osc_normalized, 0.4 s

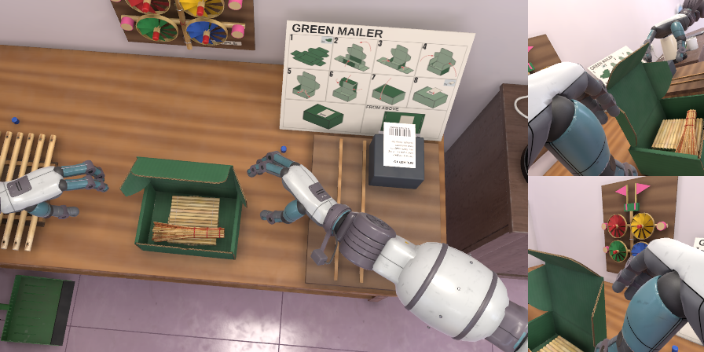R 700 8 1031, 12 70 -70, 89 25 39, 73, tips 21 11 153, 30 105 155, 6 105 155. L 683 382 1029, 13 -48 -87, -51 72 -47, 72, tips 22 -11 153, 30 -105 155, 6 -104 155. Base. Camera 372 -8 2100, 32 1 -95, 2 -100 0

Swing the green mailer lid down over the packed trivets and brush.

[0.188, 0.080, -0.011, -0.169, -0.246, 0.234, -0.23, 0.000, 0.000, 0.000, 0.000, 0.000, 0.000, 0.000, 0.000, 0.000, 0.409, -0.254, 0.011, -0.248, 0.221, 0.097, -0.22, 0.000, 0.000, 0.000, 0.000, 0.000, 0.000, 0.000, 0.000, 0.000, 0.000, 0.000, 0.000]
